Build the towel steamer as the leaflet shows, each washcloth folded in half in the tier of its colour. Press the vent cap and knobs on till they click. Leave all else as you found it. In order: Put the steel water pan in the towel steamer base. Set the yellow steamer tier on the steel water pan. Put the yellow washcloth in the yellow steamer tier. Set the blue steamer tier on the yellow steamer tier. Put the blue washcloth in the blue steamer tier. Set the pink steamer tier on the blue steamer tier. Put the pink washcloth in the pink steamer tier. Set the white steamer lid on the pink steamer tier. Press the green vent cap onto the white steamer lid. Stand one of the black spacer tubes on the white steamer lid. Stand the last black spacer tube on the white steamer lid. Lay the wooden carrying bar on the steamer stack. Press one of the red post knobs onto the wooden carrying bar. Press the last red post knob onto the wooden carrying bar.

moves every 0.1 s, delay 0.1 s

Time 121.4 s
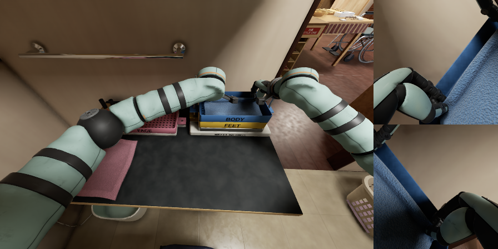C549 R567588362501597526490474596001t513533603i515548604m504547606e610571268 L524588364502597526483526405000t514471604i519457606m504458604e451559299 E503532

hold
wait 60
R499497498 L499497498
R499496497t502516493i502488495m500493496 Lt502480492i497514493m500502498
Rt501502499i502497499m500501498 L499497498t500494498i499500498m500494500
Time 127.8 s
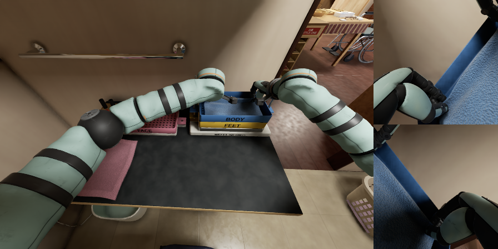C549 R567588362501597526490474596001t513533603i515548604m504547606e610571269 L524588365502597526483526405000t514471604i519457606m504458604e451559299 E503532

Rt500492501i502505500m500508499 Lt499504500i498489499m500488501
Rt499489502i502507501m500508500 Lt498507501i497487500m500488501
Rt499489502i502508501m500508500 Lt499509501i498488499m500490501
R499498499t500494501i501505501m500504500 Lt499506501i499494500m500495501
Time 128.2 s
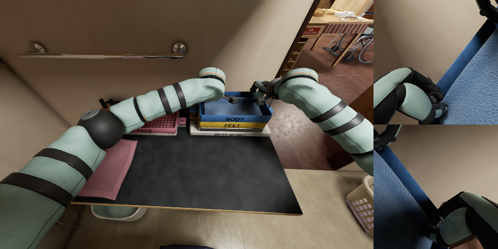C549 R567588361501597526490474596011t513528604i517551605m504552605e610571268 L524588364502597526483526405010t513472604i518449605m504448605e451559299 E503532

Ri500501500m500501500 Lt500502500i500499500
hold
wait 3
R498499499 Lm499497500
hold
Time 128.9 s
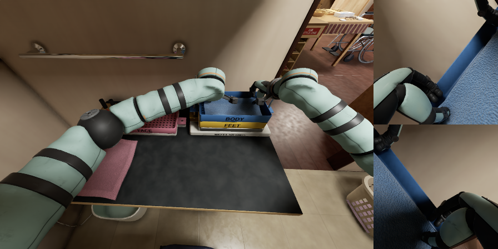C549 R567588362501597526490474596020t513523605i518555605m504556605e610571269 L524588365502597526483526405019t513477604i518444605m504445605e451559300 E503532

R498498499 Lm499497501
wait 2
Lm500497501
R499495499t500497500i500502500m500502500 L498495499t500502500i500498500m500494501
R499489499 L498489499
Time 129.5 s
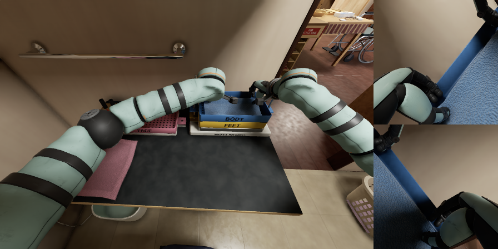C549 R567588362501597526490474596020t513523605i518555605m504556605e610571269 L524588364502597526483526405019t513477604i518444605m503445605e451559300 E503532

R498481497500499500500 L498482496500501500500
R498474492t500499500 L497475491500502501500m500501499
R497474486500499499500 L496474484500503501500
R496479479499497499500t500501500 L495480477500505501500e487492502
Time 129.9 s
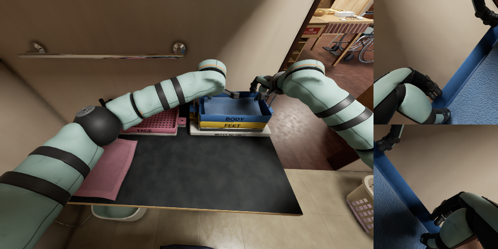C549 R566581360501597526490474596024t513520605i518557605m504558605e610567269 L523581363501597526481526405025t513479604i518442605m503440606e449556300 E503532

R495485474498495499500 L494486472499508502500
R494491471498492498500 L494492470498509503500m500501500
R494494470497491498500 L494495470497509503500
R494496470497490498500 L494496470497510502500
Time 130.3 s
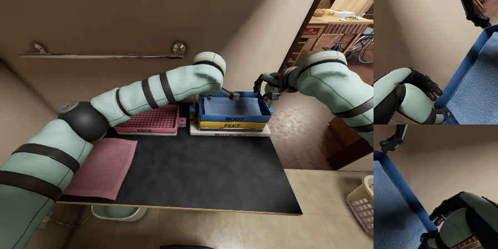C549 R565575350501597525482476595024t513521605i518557605m504558605e615563265 L521575352501597525471525408024t513479604i518442605m503442605e443554301 E503532

R494496473497491498500e508498490 L494497474497509502500
R495497478497493498500 L495498479497507502500
R496498486498496499500 L497498486498504502500
L498498494499502501500
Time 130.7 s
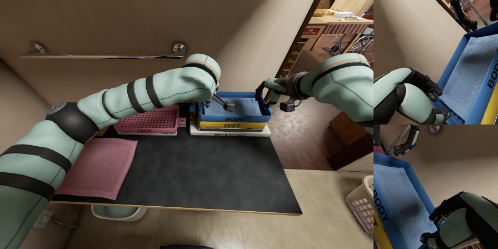C549 R562574339501598521469480593024t513521605i518557605m504558605e620562260 L519574341501598522458520411024t513479604i518442605m503442605e437554301 E503532

R499499498500499500500
hold
R499498499
hold
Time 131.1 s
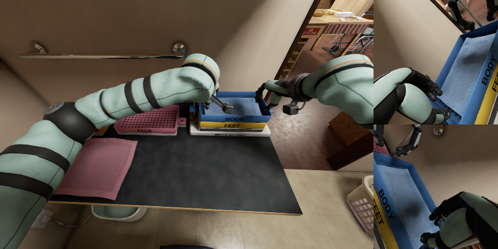C549 R562574337501598521467481593024t513521605i518557605m504558605e620561259 L519574340501598521457519412024t513479604i518442605m503442605e436554301 E503532

hold
hold
L498498499
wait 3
R494498496501497499500 L492498496501503500500
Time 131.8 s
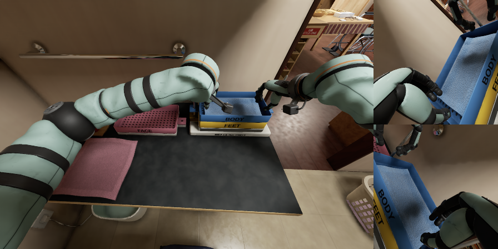C549 R562574337501598521468481593024t513521605i518557605m504558605e620561260 L519574340501598521457519412024t513479604i518442605m503442605e436554301 E503532

R487498492501493498500 L484499493502507501500
R480498488502489497500 L475499490503511503500
R475498485503486496500 L469499488503514504500
R473498484503485495500 L466499487503515504500
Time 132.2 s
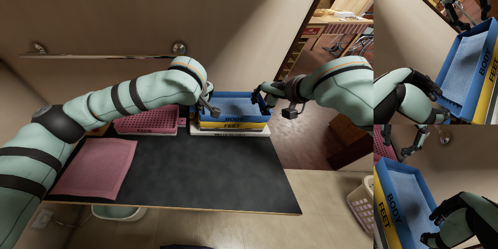C549 R556574334502597523456480587024t513521605i518557605m504558605e619562260 L511574337501597524445521419024t513479604i518442605m503442605e423556298 E503532

R473498484503485495500 L466499487503515504500
R473499485503484496500 L466500488503515504500
R473500487503484496500 L465500490503516504500
R471502490502485496500 L464502493502516504500
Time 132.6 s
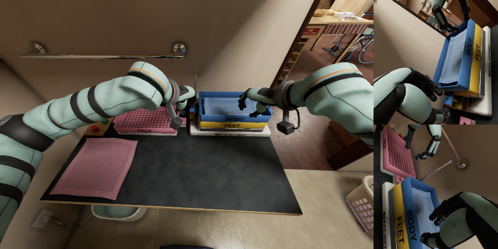C549 R546574329503596528437480575024t513521605i518557605m504558605e618563263 L498574333501596529429521432024t513479604i518442605m503442605e410557294 E503532

R470504493501486496500 L463505497501514504500
R469506498501486496500e479511518 L463508501501513504500
R469507501500487496500e477512519 L464509504500513504500
R470508503500488496500 L464510506500512504500
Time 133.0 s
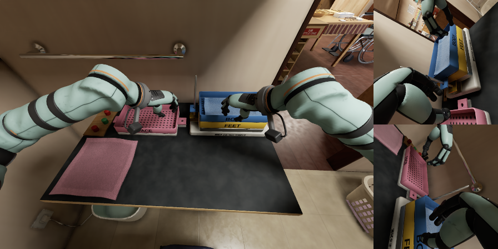C549 R533576326502595531421483559024t513521605i518557605m504558605e611566269 L482577332502595531415518450024t513479604i518442605m503442605e394558284 E503532

R471508504500488497500 L464510506500512504500
R471508504500488497500 L465510506500512505500
R471508503500488496500 L465510507501512505500
R471508503500488496500 L465509507501512504500
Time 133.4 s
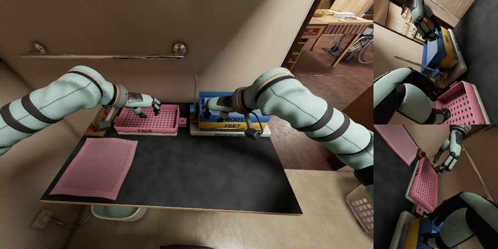C549 R520580328502595531411488544024t513521605i518557605m504558605e601569277 L467582335502595531406513467024t513479604i518442605m503442605e385558275 E503532

R471508504500489497500 L465510506500512504500
R471508504500489497500 L466510506500512505500
R471508504500488497500 L466510507500512505500
R471508505500488497500 L466510507500511504500
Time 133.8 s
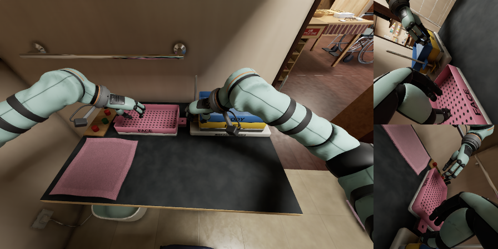C549 R507585331502595530404494527024t513521605i518557605m504558605e590570283 L451587339502595531401507485024t513479604i518442605m503442605e381558269 E503532

R473509507500489497500 L466510508501511504500
R476511512500491497500 L467510509501509504500
R479513519501494498500 L469510511500506503500
R484516524501496499500 L472511513500504502500
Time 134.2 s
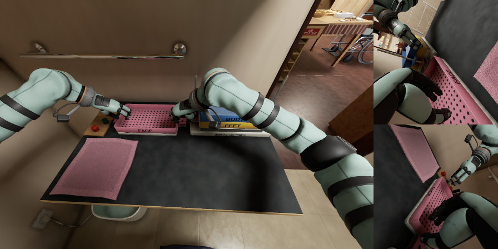C549 R495590335502595530401499511024t513521605i518557605m504558605e578570288 L436592343503595531400503501024t513479604i518442605m503442605e380560267 E503532

R488517525500497500500 L476512513500503502500
R494517516 L486514507
R499516506501500500500 L495514502
R501509500 L500507499
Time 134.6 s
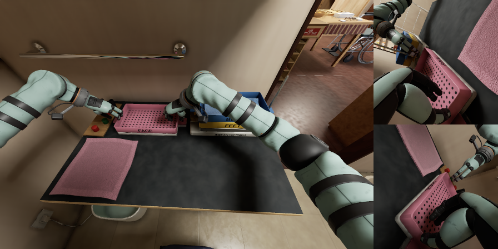C549 R489598344502595530400500506024t513521605i518557605m504558605e568572289 L426598348503595530400501506024t513479604i518442605m503442605e382563269 E503532

hold
hold
hold
hold
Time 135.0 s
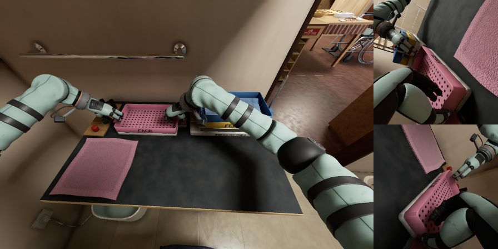C549 R489601345502595531400500506024t513521605i518557605m504558605e568574289 L426601348502595531400500506024t513479604i518442605m503442605e382564269 E503532

hold
R502498499 L502498499
R503498499 L503498499
hold
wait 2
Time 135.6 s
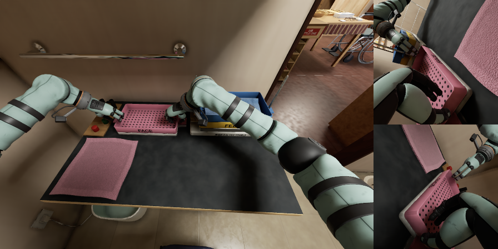C549 R489601345502595531400500506024t513521605i518557605m504558605e568574289 L426601348502595531400500506024t513479604i518442605m503442605e382564269 E503532

R501499498 L500499499
R501501498 L500501499
R501503499 L501503499
R501504499 L501504499
R501504498 L501504499
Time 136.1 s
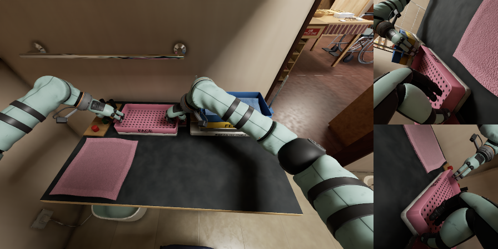C549 R489602345502595531400500506024t513521605i518557605m504558605e568574288 L426602348502595531400500506024t513479604i518442605m503442605e382565269 E503532

R501504498 L500503499
R500504499 L500503498
R500504499 L501504498
R501503498 L501504499
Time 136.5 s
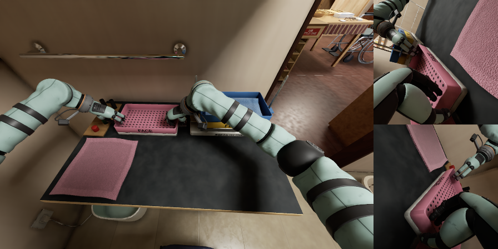C549 R489605345502595531400500506024t513521605i518557605m504558605e568576288 L426605348502595531400500506024t513479604i518442605m503442605e383566269 E503532

hold
R501500499
R501499499
hold
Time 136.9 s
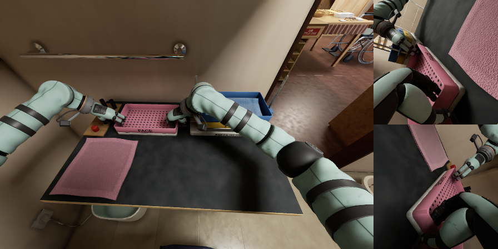C549 R489606344502595531400500506024t513521605i518557605m504558605e568576287 L426606348502595531400500506024t513479604i518442605m503442605e383567269 E503532

Rt500503500i500497500m500497500 Lt500498500i500502500m500502500
Rt500505500i500495500m500495500 Lt500496500i500504500m500505500
Rt500505500m500495500 Li500504500
Rt500505500i500495500m500495500 Lt500496500i500505500m500505500
Rt500504500i500495500m500495500 Lt500497500i500505500m500505500
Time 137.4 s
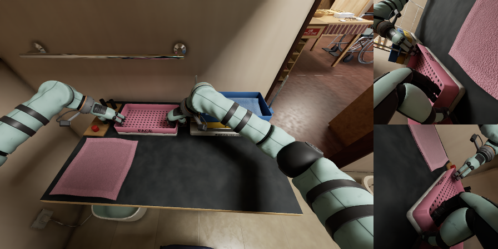C549 R489606344502595531400500506016t513525605i518553605m504554605e568576287 L426606348502595531400500506017t513476604i518445605m503446605e383567269 E503532

Rt500504500i500495500m500495500 Lt500497500i500505500m500505500
Rt500505500i500495500m500494500 Lt500497500i500505500m500505500
Rt500505500i500494500m500494500 Lt500497500i500505500m500505500
Rt500505500i500494500m500494500 Lt500497500i500505500m500505500
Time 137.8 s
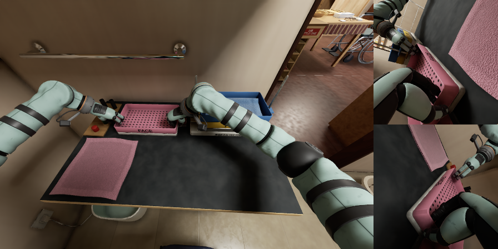C549 R489606344502595531400500506006t513530605i518548606m504548606e568576287 L426606348502595531400500506009t513472604i518451605m503452605e383567269 E503532

Rt500505500i500495500m500499500 Lt500496500i500505500m501500500
Rt500506498i500494498m500496498 Li500500499
Rt502520491i499485493m500491495 Lt500496500i500499499m500499499
Rt504532481i498477487m501486492 Lt500496500
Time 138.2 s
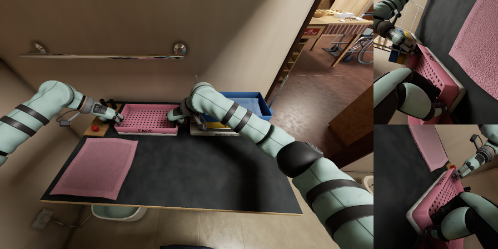C549 R489605345502595531400500506000t513533605i518545606m503546606e568576288 L426606348502595531400500506003t513469604i518454606m504453606e383567269 E503532

Rt506536476i496476485m501486492
Rm502488493 Lt500497500
Lt501491496i499508497m501504498
Rt505535477i497476485 Lt503478489i498517493m501509496
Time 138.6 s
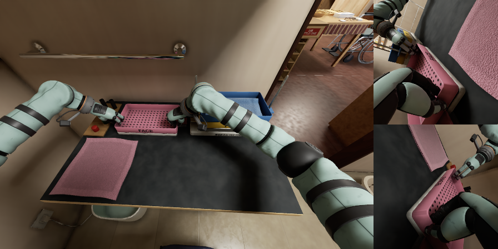C549 R489606344502595531400500506000t513534604i518543605m503544605e568576287 L426606348502595531400500506001t513465604i518451605m503451605e383567269 E503532

Lt505467478i498524487m501514493
Li499524487
hold
L501498499501500500500
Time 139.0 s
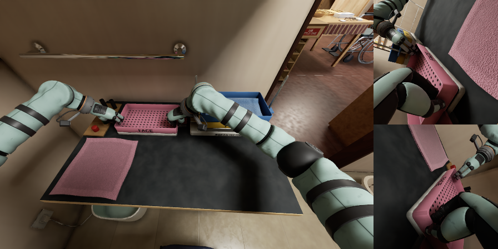C549 R489606344502595531400500506000t512534604i518543605m502544605e568576287 L426606348502595531400500506000t513463603i516454605m504453605e383567269 E503532

hold
hold
R501490498 L500490498
R501481497e498495502 L500480496
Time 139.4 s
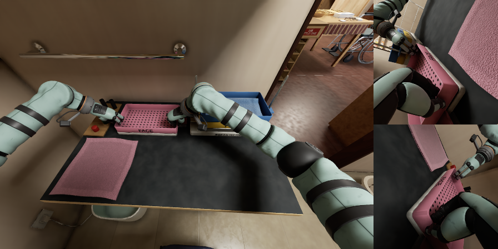C549 R489606344502595531400500506000t512534604i518543605m502544605e568576287 L426606348502595531400500506000t513463603i518454605m504453605e383567269 E503532

R501471496 L501470495
R501463495501500500500 L501464495
R502460495 L501461495501500500500
R502460495501500500500 L502460495
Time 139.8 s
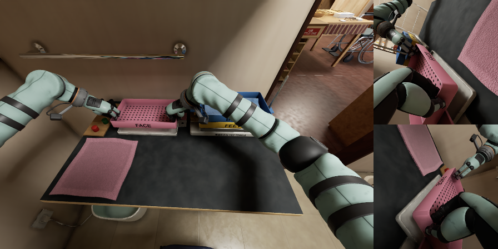C549 R489595343502595531400500506000t512534604i518543605m502544605e569572289 L426595347502595532400500506000t513463603i518454605m504453605e381561268 E503532

R502461495501500500500 L502460496501500500500
R502461495501500500500 L502460496
R502460496 L502460495501500500500
R502460496501500500500 L502461495
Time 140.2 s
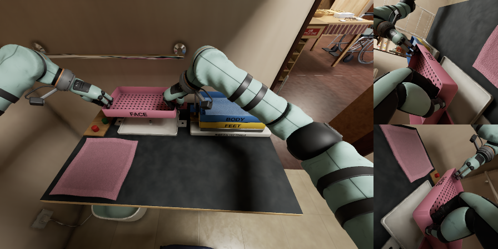C549 R490578342502595533400500506000t512534604i518543605m502544605e570562292 L426578346502594533400501506000t513463603i518454605m504453605e380553269 E503532

R502460495 L501460496501500500500
R502461495501500500500m503487492 L502460496
R503461496 L503461495501500501500
R505462496501500500500 L505462495
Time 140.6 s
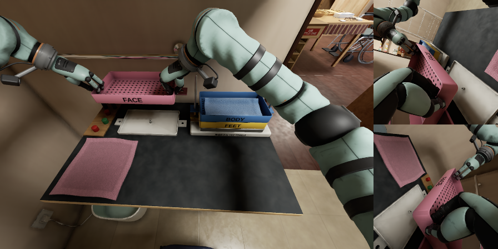C549 R490561340502594534400500506000t512534604i518543605m502544605e569551293 L427561344503594534400501506000t513463603i518454605m504453605e381546270 E503532

R514466496 L513466496501500500500
R523471496501500500500 L523472497
R532482498501500500500 L532481498501500500500
R537491499 L537490499
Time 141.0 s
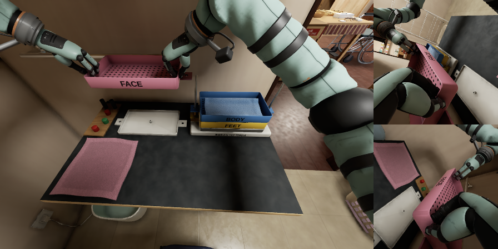C549 R496547339502594535400500505000t512535604i518543605m502544605e572542293 L432547343502594535400500506000t513463603i518454605m504453605e384540273 E503532

R539496499 L538496499
R539498499 L538498499t504470480m501513493
R538498499 L538498499501499500500
R539499499 L539498499
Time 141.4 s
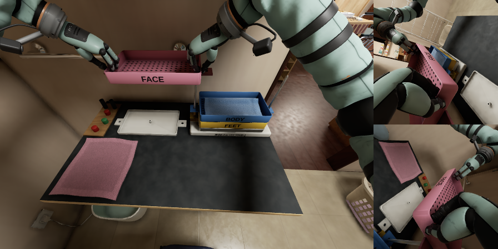C549 R512545339501594535400499505000t512535604i518543605m502544605e584542290 L448545343502594535400500506000t513463603i518454605m504453605e389539279 E503532

R539499500 L539498498m497514492
R539499500e520508490 L538499499
R539498499500500500500 L538498499
R539498499 L538498499
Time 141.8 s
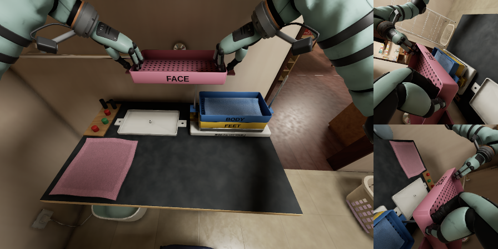C549 R528545339501594535400499505000t512535604i518543605m502544605e595545285 L465545343502594535400500505000t514463603i518454605m504453605e397539286 E503532

R538498499 L538499499m501513493
R538499500 L538499499
R538499500 L538498499500500500500
R538498499 L537499500
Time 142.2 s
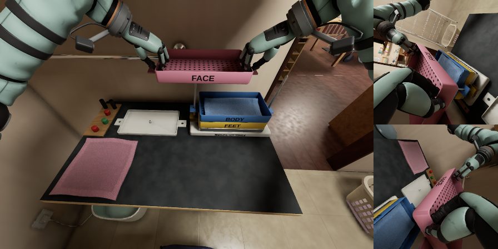C549 R545545340501594535400499505000t512535604i518543605m502544605e604546279 L482545343502594535400500505000t513463603i518454605m502454605e407538292 E503532

R538498499 L537499500
R537498500 L537499500
R537499501 L537499501
R536499502 L535500502
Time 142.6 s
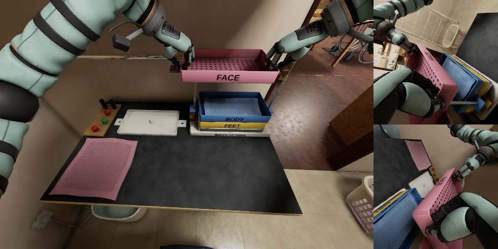C549 R562545340501594535400499505000t512535604i518543605m502544605e610546273 L498545343501594535400499505000t513463603i518454605m502454605e420536297 E503532

R529500503t506534478i498475484m503486491 L529500502501500500500
R520499502 L520500502
R509498500 L509499501
hold
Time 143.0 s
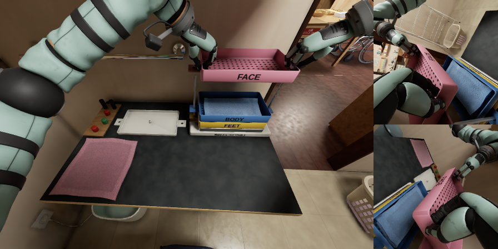C549 R575546341501594535400499505000t512534604i517543605m502544605e613545270 L511545344501594535400499505000t513463603i518454605m502454605e431534300 E503532

hold
R499498499
hold
L498499499
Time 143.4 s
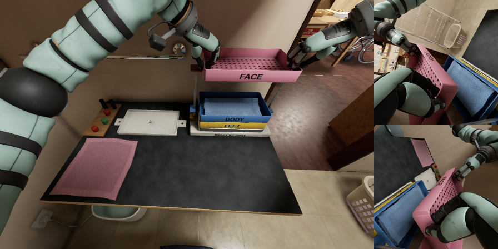C549 R576546341501594535400499505000t512534604i517543605m502544605e614545270 L512545345501593535400499505000t513463603i518454605m502454605e432535300 E503532

L496499499
hold
hold
hold
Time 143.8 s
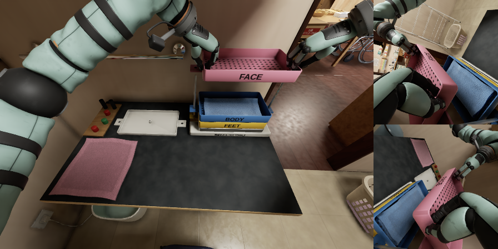C549 R575546341501594535400499505000t512535604i517544605m502544605e613545270 L512545345501593536400499506000t513463603i518454605m502454605e431535300 E503532

hold
R500499499 L497500499500499500500
R499501499 L497503499
R499503499 L497504499
R500503499500500499500 L497504499
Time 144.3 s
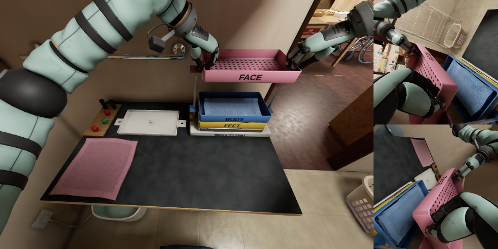C549 R575547342501594535400499505000t512535604i517544605m502544605e613546270 L512546345501594535400500505000t513463603i518454605m502454605e431535300 E503532

R500503499 L497504500t504470481
R499504499 L497504500
R500504499 L497505499
R500504499 L497505499
